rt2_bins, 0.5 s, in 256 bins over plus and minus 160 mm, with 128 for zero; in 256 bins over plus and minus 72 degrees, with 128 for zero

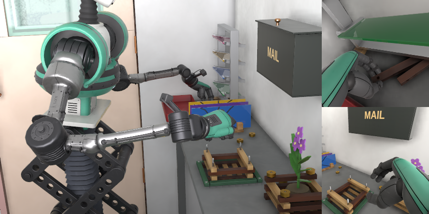R 454 -297 212, 7 70 -71, 84 34 43, 32, tips 15 23 125, 24 71 126, 6 70 125, -10 40 66, -22 39 59. L 455 620 17, 20 -15 -97, -61 -79 0, 13, tips 16 -34 123, 24 -63 125, 6 -62 125, -11 -43 56, -22 -42 50. Base. Camera 402 -1432 641, -8 95 -29, 100 8 -4

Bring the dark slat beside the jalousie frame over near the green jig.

0 128 128 128 128 128 128 169 128 128 128 128 128 128 128 128 128 128 128 128 128 128 128 118 127 128 128 129 127 255 128 128 128 128 128 128 128 128 128 128 128 128 128 128 128 128 128 128
